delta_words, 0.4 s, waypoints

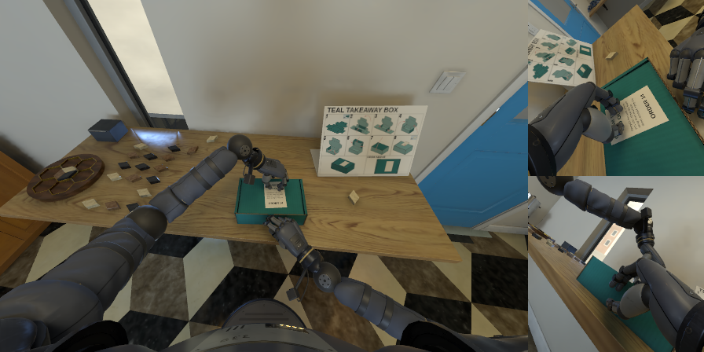R 20 576 267, -53 58 62, -37 -82 44, 20, tips 15 29 124, 24 64 125, 6 65 126, -10 40 66, -22 39 59. L 39 521 399, 2 100 3, -99 2 -11, 19, tips 11 -30 124, 24 -64 125, 6 -64 125, -10 -40 66, -22 -39 59. Base. Head 0 49. Camera 615, 0 75 66, 100 0 0

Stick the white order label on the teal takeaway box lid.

R away 1 open 1t500500500i500500500m500500500r500500500l500500500 L right 1 down 6 near 29 tipaway 0 open 2t506502501i500499500m500500500r500500500l500500500 B500500500
